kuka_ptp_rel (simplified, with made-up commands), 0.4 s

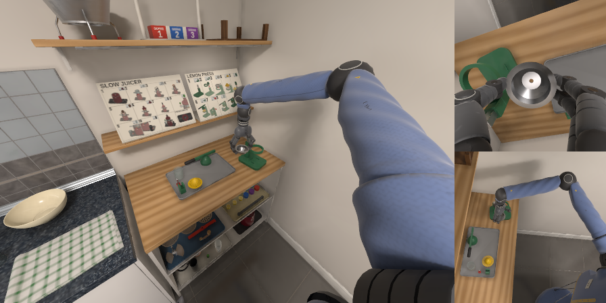R joints 109 38 -122 81 -72 15 41, 900 -369 1022, 2 -3 -100, -1 100 -3, 79, tips 0 -54 176, 15 47 178, -15 48 178. Torso joints 758. Base. Camera 142 -33 1591, 78 -24 -58, -30 -96 0

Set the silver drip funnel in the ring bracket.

PTP_REL {A1 2.68, A2 2.39, A3 -3.00, A4 -3.98, A5 -0.94, A6 2.30, A7 -13.11}
GRIP(64.7)
